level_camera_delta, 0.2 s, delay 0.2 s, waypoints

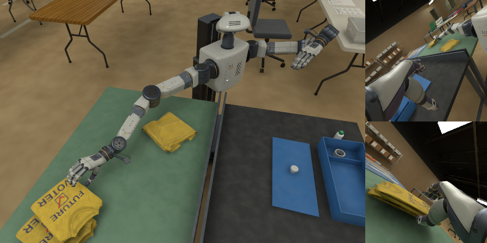R -431 888 511, -51 59 -63, -37 -81 -46, 62, tips 16 9 125, 21 85 125, 4 86 125, -12 86 121, -28 88 109. L 615 700 1101, -30 92 -24, 73 39 56, 96, tips 15 12 123, 21 -104 125, 4 -107 126, -12 -107 122, -28 -105 102. Camera 1769, 0 71 70, 100 0 0

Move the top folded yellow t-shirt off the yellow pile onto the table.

R502507502500500499501t499500500i500501500m500500500r500499500l501500499 L500500500498500500500t500500500i500499500m500500500r500500500l500501500
